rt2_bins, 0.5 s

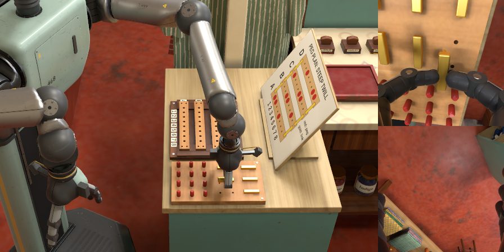R 422 -384 282, 0 0 -100, 0 100 0, 126, tips 0 -75 145, 23 74 147, 0 74 147, -23 74 147. L 614 84 44, -3 7 -100, 46 -89 -7, 6, tips 0 14 129, 23 -91 139, 0 -9 131, -23 -91 138. Base. Camera 1007 -999 1300, -32 67 -67, 90 44 1

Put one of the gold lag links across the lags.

0 128 128 128 128 128 128 0 128 128 128 128 128 128 128 128 128 128 128 128 62 206 130 128 128 128 255 128 128 128 128 128 128 128 128 128 128 132 130 128 128 128
